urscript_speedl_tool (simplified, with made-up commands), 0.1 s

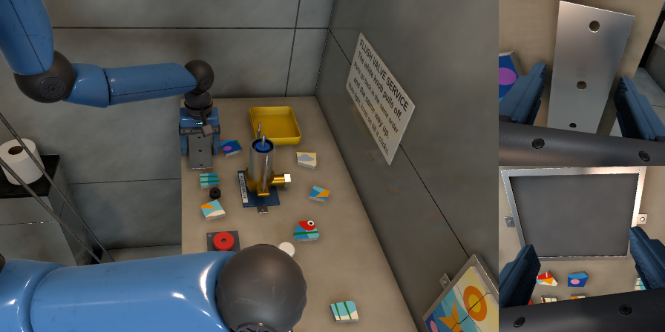R 29 524 164, 0 100 0, -29 0 96, 94. L -89 707 796, 0 100 0, -99 0 -13, 73. Base. Camera 722, 4 69 72, 100 -6 0

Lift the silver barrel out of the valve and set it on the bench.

right: speedl(in_tool([0.000, 0.000, 0.000, 0.00, 0.00, 0.00]), a=5)
right: rq_move(0)
left: speedl(in_tool([0.000, -0.001, -0.034, 0.00, 0.00, 0.00]), a=5)
left: rq_move(58)
set_base([0.000, 0.000, 0.00])
